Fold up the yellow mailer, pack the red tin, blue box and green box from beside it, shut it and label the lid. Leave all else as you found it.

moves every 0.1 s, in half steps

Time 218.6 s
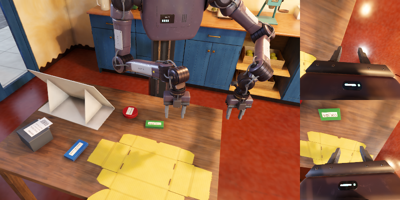C540 R527673419499600493600501497055e465636485 L604689433499600494600501499045e641606501

R437544478492512500500 L408520447492510500500
R437544476492510500500 L408518447492510500500
R437542476494512502500 L408518447494510500500
R437542478494512502500 L408518447494512500500
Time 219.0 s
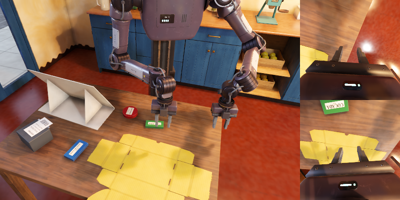C540 R514683414497599488599501488045e459636491 L584693421498599489600501491045e629617490

R437544478494512500500 L410518447494512500500
R437542476492512500500 L410518447494510500500
R437542476492512500500 L410518447494510502500
R437542478494512500500 L410518449494510502500
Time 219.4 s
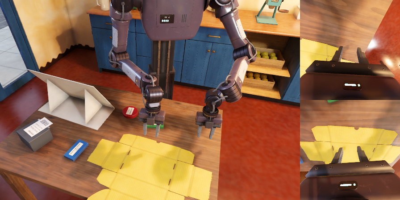C540 R500692408496599483598501479045e458636496 L564698410496599486598501483045e615622479

R439544478494510500500 L410518449492510500500
R439542476492510500500 L410518447492510500500
R439542476492512502500 L410518447494510500500
R441542478494512502500 L410516447494510500500
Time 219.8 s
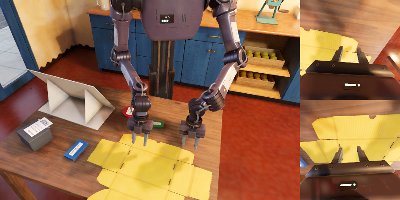C540 R486702403493598479596500471045e461636499 L544702398495598482597501475045e600622468

R455544484494508500500 L410516447492510502500
R474544491496506500500 L414520449492510502500
R490538498 L430528461494508502500
R498528500 L451534472496506500500
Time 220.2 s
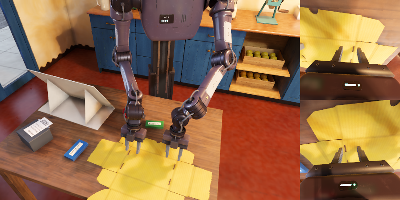C540 R479712400492597477594500466045e463636498 L525708387493597478595500468045e583618458

R500520502 L475534487498504500500
R502514502 L494528498
L504524502
L502516500
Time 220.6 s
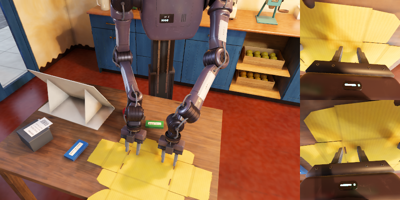C540 R479713400492597477594500466045e464636497 L522713386492597477594500466044e575616456

L502514500
hold
hold
R508514508502492500500 L513514516500492500500
